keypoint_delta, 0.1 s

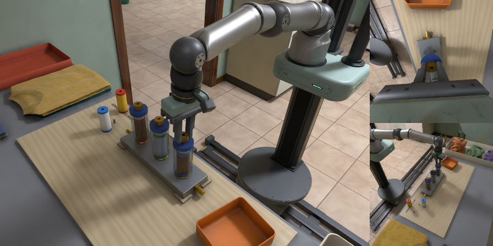R 3 499 569, -3 100 -3, -79 -4 -61, 25. Base. Camera 688, 1 63 78, 100 -1 0

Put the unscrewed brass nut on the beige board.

R500499501480500503520500493 B500500500
